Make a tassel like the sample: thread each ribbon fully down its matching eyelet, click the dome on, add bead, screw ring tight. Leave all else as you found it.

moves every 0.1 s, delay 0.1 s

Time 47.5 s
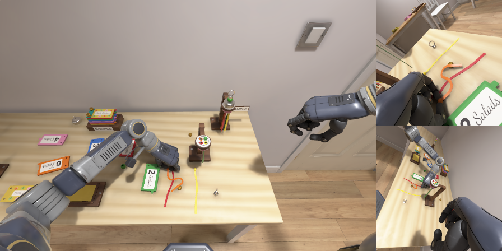C549 R579589315500600500409500542006t518532606i518562608m507543574r490540566l479539560e631571243 L485664329500600500403500524000t517466606i519446607m507456566r490459559l479460553e414610278 E500549

L499491499
L499483499r499499499
L499475499t500498499i500503499m500500501r499499500l501500501
L499467499m500501503r500500501l501501501
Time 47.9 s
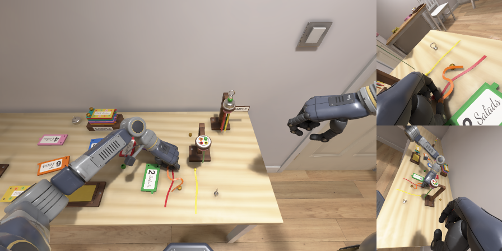C549 R579589315500600500409500542006t518532606i518562608m507543574r490540566l479539560e631571243 L485660329499600500403499525000t517466606i519446608m507455564r490458558l478459552e414609278 E500549

L499461499500499499500r500500502l500501502e492486508
L500457499m500500502e491483510
L499453499500498500500
L500452499
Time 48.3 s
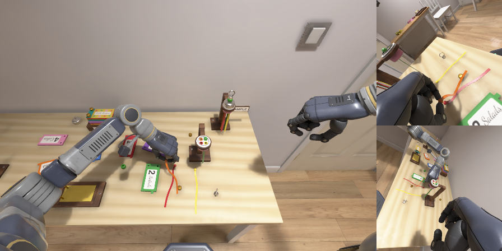C549 R579589315500600500409500542006t518532606i518562608m507543574r490540566l479539560e631571243 L485643329500600500403500524000t517466606i519445609m507456567r490458559l478460554e410604282 E500549

L500451499500498500500
L500451499500497500500e495478514
L500451499499497500500e495475515
L499451499499497500500e498475515
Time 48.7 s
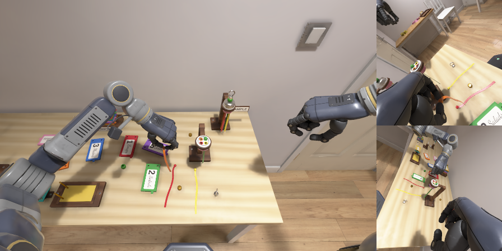C549 R579589315500600500409500542006t518532606i518562608m507543574r490540566l479539560e631571243 L485621329500600501402500520000t517466606i519445609m507456567r490458560l478460554e408595287 E500549

L499451499500497500500e499476514
L500451499500496500500e499474514
L501451499500496500500e501472514
L502451500500496500500e503471514
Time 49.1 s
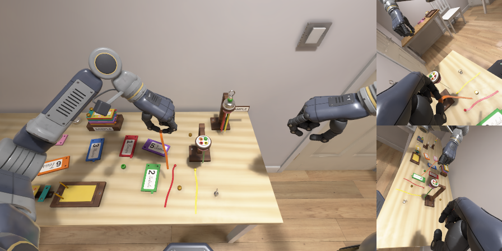C549 R579589315500600500409500542006t518532606i518562608m507543574r490540566l479539560e631571243 L485599329500600500401500515000t517466606i519445609m507456567r490458560l478460554e407584294 E500549

L507454501500495499500e506471514
L513459503500495500500e510470515
L520466505500495500500
L528473507500496500500
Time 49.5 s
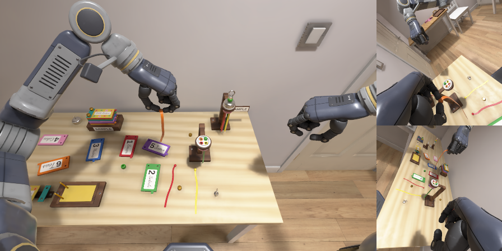C549 R579589315500600500409500542006t518532606i518562608m507543574r490540566l479539560e631571243 L488579330500600500400500508000t517466606i519445609m507456567r490458560l478460554e410570300 E500549

L534481508500496500500
L536488509500496500500
L533494508500497499500
L527498506e521491509
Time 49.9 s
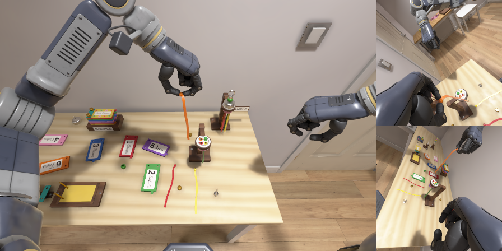C549 R579589315500600500409500542006t518532606i518562608m507543574r490540566l479539560e631571243 L503570334499600500400499501000t517466606i519445609m507456567r490458560l478460554e421562308 E500549

L519499504501499500500e513492505
L512499503
L506500501500499499500
hold
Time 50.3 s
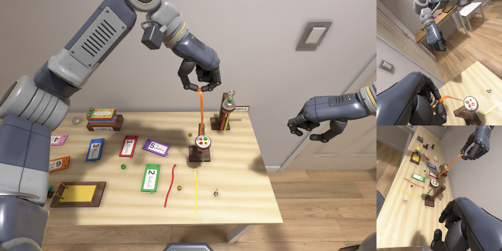C549 R579589315500600500409500542006t518532606i518562608m507543574r490540566l479539560e631571243 L512569337499600500400499500000t517466606i519445609m507456567r490458560l478460554e428558310 E500549

hold
hold
hold
hold
